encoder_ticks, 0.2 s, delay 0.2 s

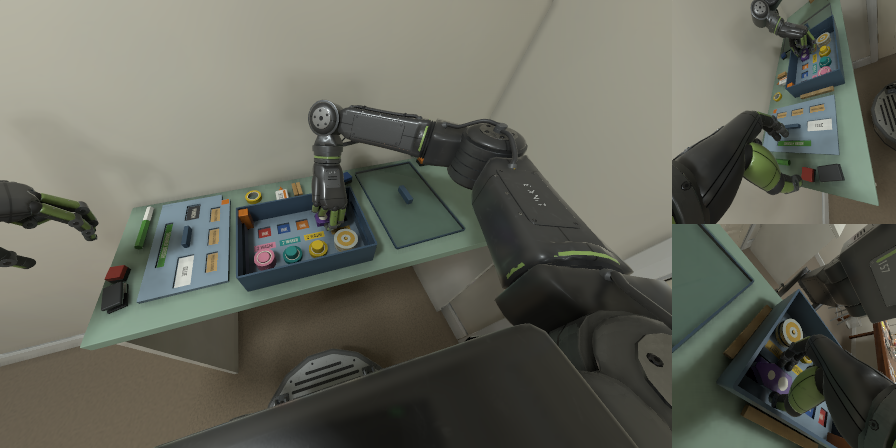R joints 86 26 -88 78 116 -100 -131, 456 -99 829, 14 20 -97, -99 0 -14, 40, tips 15 17 124, 23 71 125, 6 73 125, -11 42 56, -22 42 51. L joints 39 69 -4 109 101 -96 -29, 396 351 966, 4 4 -100, -52 85 2, 63, tips 15 -7 124, 24 -84 126, 6 -86 125, -10 -40 66, -21 -39 60. Torso joints 302. Base. Head -15 52. Camera 94 -18 1264, 59 -17 -79, -27 -96 0
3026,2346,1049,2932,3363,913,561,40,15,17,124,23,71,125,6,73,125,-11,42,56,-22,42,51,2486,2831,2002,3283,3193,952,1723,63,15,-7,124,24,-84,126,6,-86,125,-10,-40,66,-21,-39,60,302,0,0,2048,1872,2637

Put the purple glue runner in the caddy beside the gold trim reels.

3078,2348,1054,2938,3407,884,583,43,15,18,124,24,77,125,6,76,125,-11,42,59,-21,40,54,2583,2805,1908,3193,3220,896,1499,41,15,-16,124,24,-72,126,6,-74,125,-10,-40,66,-21,-39,60,304,0,0,2048,1872,2637
